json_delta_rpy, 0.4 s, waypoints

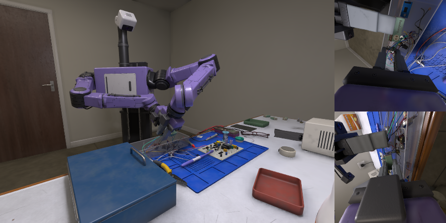R 335 329 76, 55 62 -56, -33 -45 -83, 16. L 397 301 74, -34 -45 -83, 53 63 -56, 24. Camera 1009 419 294, -97 -15 -19, -15 99 -1

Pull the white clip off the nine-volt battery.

{"right": {"position": {"x": -0.1, "y": 0.0, "z": 0.1}, "grip": 0.00}, "left": {"grip": 0.00}}
